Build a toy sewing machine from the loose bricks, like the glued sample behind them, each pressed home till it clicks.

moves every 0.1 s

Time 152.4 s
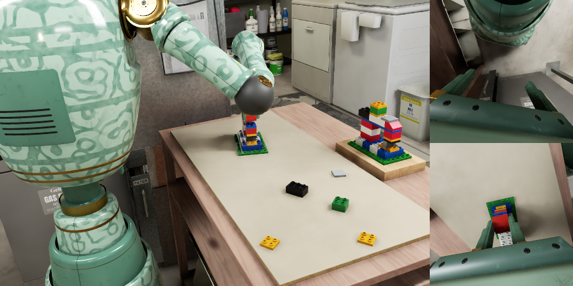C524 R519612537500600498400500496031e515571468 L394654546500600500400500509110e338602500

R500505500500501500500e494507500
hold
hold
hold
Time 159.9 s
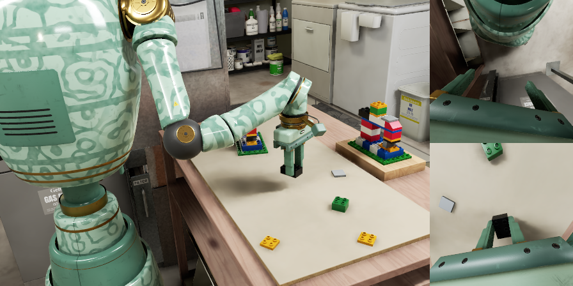C524 R540626479501600499427500431030e474586450 L394654546500600500400500509110e338602500

R489480544500509501500e518493497
R489481547501509500500
R489480547501510500500e534478489
R489480547501510501500
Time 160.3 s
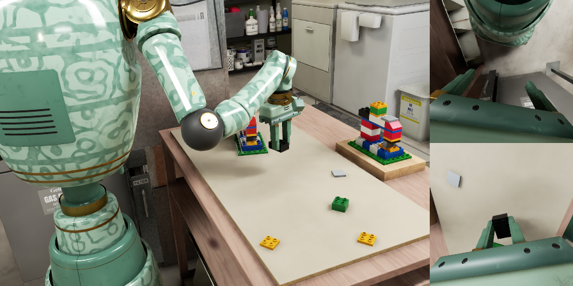C524 R535617499502600498418501442030e485581448 L394654546500600500400500509110e338602500

R488481547501510501500
R488481547500510501500e544480511
R488481547500510501500e545479518
R488480547501510500500e545477523
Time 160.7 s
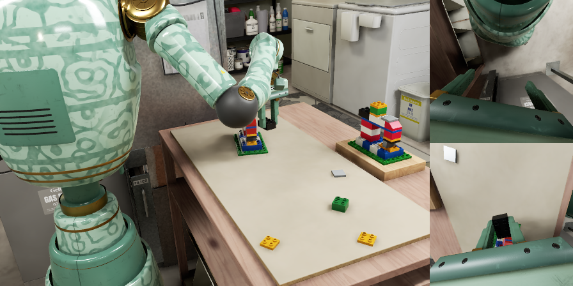C524 R529609520501600498410500456030e504571452 L394654546500600500400500509110e338601500

R488480547501510500500e545475529
R489480547500510501500e543474534
R489480547500510501500e540471540
R489480548501510500500e536468543
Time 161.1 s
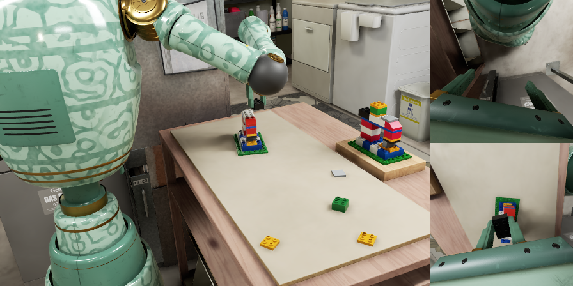C524 R523601540501600498405500470030e523559468 L394654546500600500400500509110e338602500

R489480548501510500500e531465546
R489483545501509500500e524466545
R490488542501508500500e518464543
R493505532501509500500e511472533
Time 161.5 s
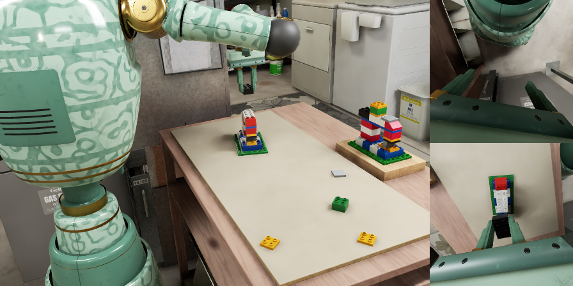C524 R518595559502600498402501482030e534542488 L394654546500600500400500509110e338602500

R498528518501510500500e502498517
R500540509501510500500
R500539504501509500500
R500528502501506500500
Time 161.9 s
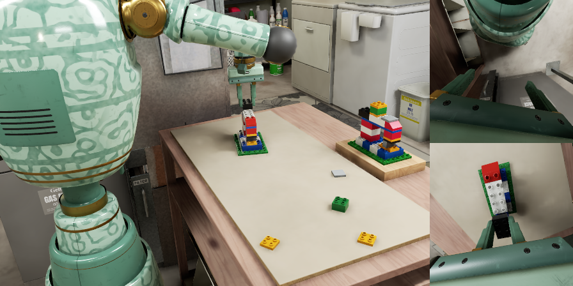C524 R518611562501600498400501496030e533547493 L394654546500600500400500509110e338602500

R500516500
R500508500
hold
hold
R499501499
